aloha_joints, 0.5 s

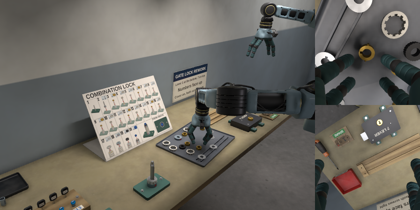R joints 146 33 -124 82 133 -99 -26, 471 -198 379, 0 0 -100, 44 90 0, 112, tips 19 -66 131, 19 66 131, -19 66 131, -19 -66 131. L joints 97 57 -113 101 -90 72 82, 475 277 41, 0 1 -100, 77 63 1, 34, tips 18 25 131, 19 -25 131, -19 -25 131, -19 25 131. Torso joints 657. Base. Camera -143 1153 660, 66 -64 -39, -69 -72 2
[1.695, 0.996, -1.977, 1.761, -1.568, 1.264, 1.439, 0.31, 0.018, 0.025, 0.131, 0.019, -0.025, 0.131, -0.019, -0.025, 0.131, -0.019, 0.025, 0.131, 2.540, 0.574, -2.172, 1.428, 2.325, -1.720, -0.448, 1.00, 0.019, -0.066, 0.131, 0.019, 0.066, 0.131, -0.019, 0.066, 0.131, -0.019, -0.066, 0.131, 0.657, 0.000, 0.000, 0.000]

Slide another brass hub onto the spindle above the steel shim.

[1.644, 0.975, -1.990, 1.735, -1.597, 1.213, 1.445, 0.31, 0.018, 0.025, 0.131, 0.019, -0.026, 0.131, -0.019, -0.026, 0.131, -0.019, 0.025, 0.131, 2.540, 0.574, -2.172, 1.428, 2.325, -1.720, -0.448, 1.00, 0.019, -0.066, 0.131, 0.019, 0.066, 0.131, -0.019, 0.066, 0.131, -0.019, -0.066, 0.131, 0.657, 0.000, 0.000, 0.000]
